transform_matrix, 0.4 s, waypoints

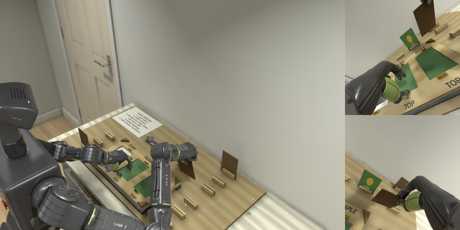R 590 -211 1052, 29 4 -96, 96 -2 29, 0, tips 15 39 125, 24 51 126, 6 54 125, -10 43 56, -22 42 51. L 416 24 942, 19 -2 -98, -98 -2 -19, 36, tips 15 -21 124, 24 -72 125, 6 -72 125, -10 -40 66, -21 -39 59. Base. Camera -119 -916 1977, 55 61 -57, 74 -67 -2
right matrix: 0.013 0.957 0.289 0.590 0.999 -0.025 0.037 -0.211 0.043 0.288 -0.957 1.052; gripper: 0.000; thumb: 0.015 0.039 0.125; index: 0.024 0.051 0.126; middle: 0.006 0.054 0.125; ring: -0.010 0.043 0.056; little: -0.022 0.042 0.051
left matrix: 0.016 -0.982 0.189 0.416 -1.000 -0.020 -0.015 0.024 0.019 -0.188 -0.982 0.942; gripper: 0.036; thumb: 0.015 -0.021 0.124; index: 0.024 -0.072 0.125; middle: 0.006 -0.072 0.125; ring: -0.010 -0.040 0.066; little: -0.021 -0.039 0.059
base: 0.000 0.000 0.000

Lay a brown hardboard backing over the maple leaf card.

right matrix: 0.019 0.789 0.614 0.484 0.997 -0.063 0.050 -0.145 0.078 0.611 -0.788 1.040; thumb: 0.018 0.052 0.120; index: 0.022 0.043 0.123; middle: 0.006 0.049 0.123; ring: -0.011 0.043 0.056; little: -0.022 0.042 0.050
left matrix: 0.001 -0.994 0.110 0.407 -1.000 -0.002 -0.009 0.169 0.009 -0.110 -0.994 0.996
